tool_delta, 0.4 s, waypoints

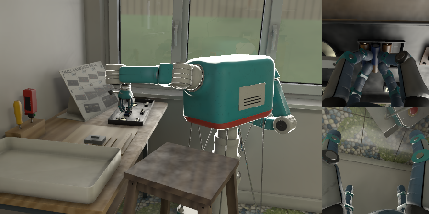R 444 738 1695, 0 100 -3, -73 2 69, 126, tips 0 -73 123, 72 0 123, 0 72 123, -72 0 123. L -187 533 1690, 0 100 0, -63 1 78, 15, tips 0 13 122, 15 0 123, 0 -15 122, -14 0 122. Base. Camera 1291, 1 29 96, 100 -3 0

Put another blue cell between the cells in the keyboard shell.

L501500500500500500508t500505500i504500500m500497500r496500500 B500500500
